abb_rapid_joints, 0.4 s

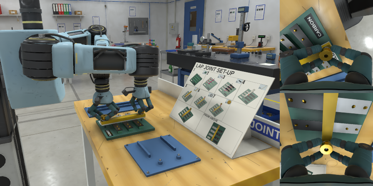R joints 86 6 -101 80 87 -78 -21, 455 40 50, 0 0 -100, -10 100 0, 16, tips 19 -16 109, 19 16 109, -19 17 109, -19 -16 109. L joints 102 21 -118 130 -96 65 -103, 279 41 49, -1 0 -100, -87 50 0, 17, tips 19 16 109, 19 -17 109, -19 -16 109, -19 16 109. Torso joints 672. Base. Camera 81 -839 425, 37 89 -28, 92 -39 -2
T_ROB_R: MoveAbsJ [85.6,6.5,-100.5,80.2,87.4,-78.2,-21.2], vmax, fine, tool0;
T_ROB_R: g_MoveTo 16.2;
T_ROB_R: Set_thumb [18.6,-16.1,109.4];
T_ROB_R: Set_index [18.6,16.3,109.2];
T_ROB_R: Set_middle [-18.6,16.6,108.7];
T_ROB_R: Set_ring [-18.6,-16.2,109.2];
T_ROB_L: MoveAbsJ [101.8,21.2,-117.7,129.6,-96.2,64.9,-102.8], vmax, fine, tool0;
T_ROB_L: g_MoveTo 17.4;
T_ROB_L: Set_thumb [18.6,16.4,109.0];
T_ROB_L: Set_index [18.6,-17.2,108.9];
T_ROB_L: Set_middle [-18.6,-16.2,109.0];
T_ROB_L: Set_ring [-18.6,16.3,109.3];
Set_torso [672.3];
Set_base [0.0,0.0,0.0];

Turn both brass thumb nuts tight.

T_ROB_R: MoveAbsJ [85.4,6.3,-100.4,79.7,87.5,-78.4,-81.5], vmax, fine, tool0;
T_ROB_R: g_MoveTo 16.1;
T_ROB_R: Set_thumb [18.6,-16.3,108.9];
T_ROB_R: Set_index [18.6,16.2,109.3];
T_ROB_R: Set_middle [-18.6,16.5,108.8];
T_ROB_R: Set_ring [-18.6,-16.3,108.8];
T_ROB_L: MoveAbsJ [99.4,22.4,-115.9,129.8,-97.7,67.2,-42.8], vmax, fine, tool0;
T_ROB_L: g_MoveTo 16.1;
T_ROB_L: Set_thumb [18.6,16.1,108.9];
T_ROB_L: Set_index [18.6,-15.9,109.0];
T_ROB_L: Set_middle [-18.6,-16.3,109.0];
T_ROB_L: Set_ring [-18.6,16.6,109.4];
Set_base [0.0,-0.1,0.0];
